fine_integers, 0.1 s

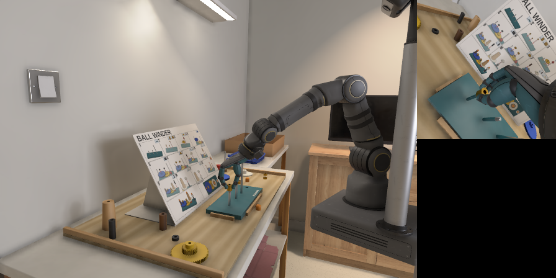R 364 392 99, 0 0 -100, 85 53 0, 10, tips 13 28 104, 20 49 105, 5 51 105. Base. Camera -215 1056 391, 71 -69 -15, -70 -72 1
36384,39196,9882,-15301,-27418,-39,975,1261,2777,10430,1959,4943,10488,493,5082,10467,0,0,0

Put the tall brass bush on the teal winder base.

36356,39086,8520,-15298,-27417,-332,0,1317,3915,10091,1861,4479,10350,458,4530,10259,0,0,0
